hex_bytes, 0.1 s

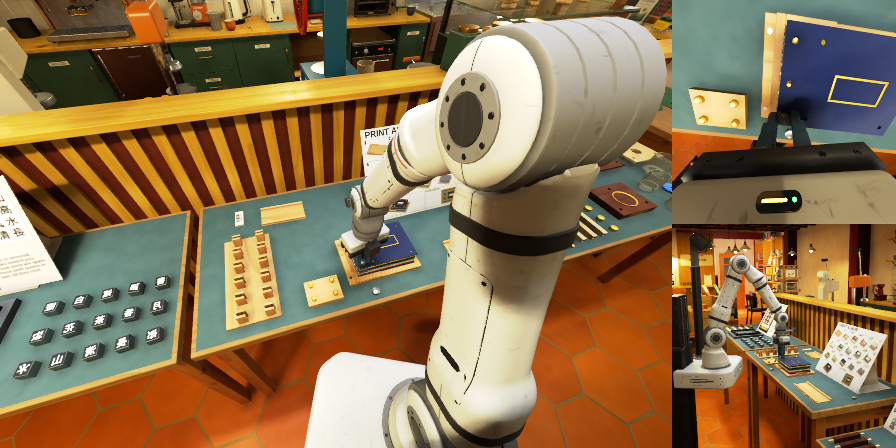R 71 603 394, 0 100 0, 88 0 48, 19. Base. Head 9 49. Camera 667, 0 75 66, 100 0 0

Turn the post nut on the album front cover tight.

800800800800800800FFF800800800800800
